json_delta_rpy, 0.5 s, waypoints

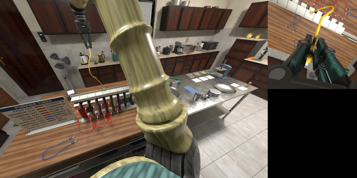R 803 -457 711, 0 0 -100, 44 90 0, 14. Base. Head -54 36. Camera 100 -72 844, 48 -65 -59, -81 -59 0

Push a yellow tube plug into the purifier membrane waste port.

{"arm": {"position": {"x": 2.4, "y": 2.1, "z": -0.6}, "rotation": {"roll": -0.1, "pitch": 0.2, "yaw": 0.0}, "grip": 0.00}, "base": {"forward": -87.6, "left": 4.4, "turn_left": -6.0}}
